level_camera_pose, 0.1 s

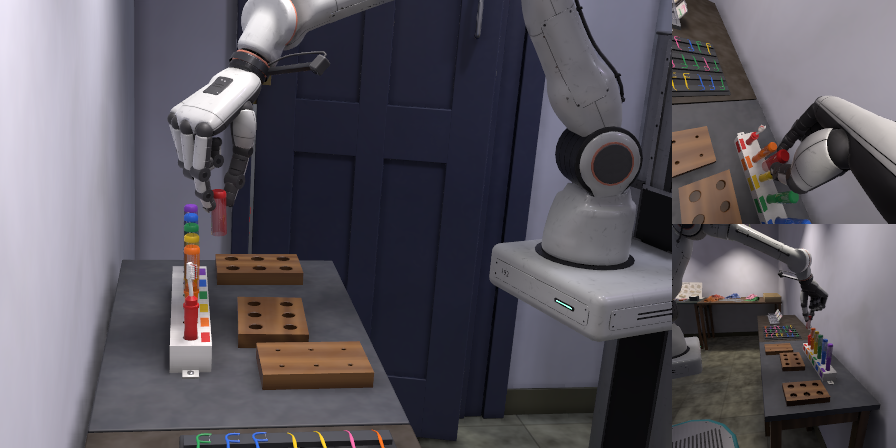R -159 354 1336, 1 100 0, -66 1 -75, 7, tips 21 46 176, 23 85 178, 9 64 89, -14 61 79, -31 59 72. Base. Camera 588, 2 28 96, 100 -6 0
R460589584501600500434501425007t500500500i500500500m500500500r500500500l500500500 B500500500

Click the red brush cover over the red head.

R457586571500600499434500425000t501514496i502485495m500499501l501500500
